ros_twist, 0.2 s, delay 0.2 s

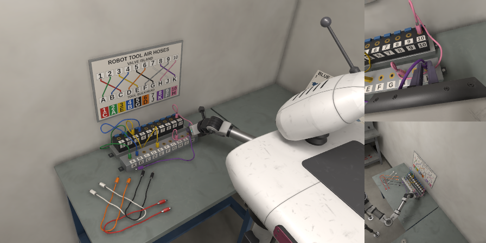R 879 -105 84, 77 10 -63, 13 -99 0, 12. Base. Camera -142 542 1025, 69 -41 -60, -47 -88 6

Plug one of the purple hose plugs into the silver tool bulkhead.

twist: {linear: {x: 0.000, y: 0.000, z: -0.037}, angular: {x: 0.00, y: 0.00, z: 0.00}}
gripper: {position: 0.000}
cmd_vel: {linear: {x: 0.000, y: 0.000}, angular: {z: 0.00}}
